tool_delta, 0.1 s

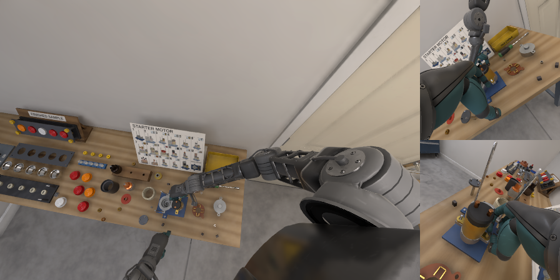R -171 959 99, 0 99 -16, -100 0 4, 0, tips 10 38 106, 24 54 108, 6 44 74, -10 41 66. L -196 854 -101, 0 100 0, -24 0 -97, 36, tips 15 -12 124, 16 -82 126, 6 -43 74, -10 -40 66. Base. Camera 1027, 0 90 43, 100 0 0

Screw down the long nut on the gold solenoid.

R504498502500500500500t508504497i497495497m500500500r500500500 L501501500500500500501t500500500i500500500m500500500r500500500 B500500500
